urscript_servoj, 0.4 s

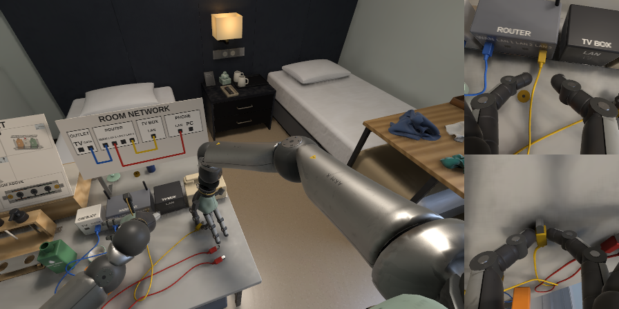R joints 74 10 -108 50 -61 20 -80, 572 -53 799, -19 28 -94, -83 -55 0, 10, tips 0 -15 144, 23 102 129, 0 12 146, -23 102 129. L joints 24 32 -57 112 14 -77 142, 587 124 909, 70 7 -71, 8 -100 -2, 21, tips 0 20 145, 23 -103 129, 0 -19 147, -23 -102 129. Torso joints 808. Base. Camera 134 -27 1541, 70 -24 -68, -33 -95 0
servoj([1.2956, 0.1798, -1.8841, 0.8794, -1.0656, 0.3520, -1.4016]) # right
rq_move(235) # right
set_thumb([0.000, -0.015, 0.144]) # right
set_index([0.023, 0.102, 0.129]) # right
set_middle([0.000, 0.012, 0.146]) # right
set_ring([-0.023, 0.102, 0.129]) # right
servoj([0.4206, 0.5614, -0.9956, 1.9517, 0.2415, -1.3495, 2.4698]) # left
rq_move(212) # left
set_thumb([0.000, 0.020, 0.145]) # left
set_index([0.023, -0.103, 0.129]) # left
set_middle([0.000, -0.019, 0.147]) # left
set_ring([-0.023, -0.102, 0.129]) # left
set_torso([0.808])
set_base([0.000, 0.000, 0.0000])

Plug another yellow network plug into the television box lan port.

servoj([1.3061, 0.1937, -1.8770, 0.9035, -1.0707, 0.3528, -1.4042]) # right
rq_move(255) # right
set_thumb([0.000, -0.004, 0.140]) # right
set_index([0.023, 0.092, 0.138]) # right
set_middle([0.000, -0.002, 0.139]) # right
set_ring([-0.023, 0.092, 0.138]) # right
servoj([0.4214, 0.5645, -0.9997, 1.9554, 0.2444, -1.3510, 2.4711]) # left
set_index([0.023, -0.102, 0.130]) # left
set_ring([-0.023, -0.102, 0.130]) # left
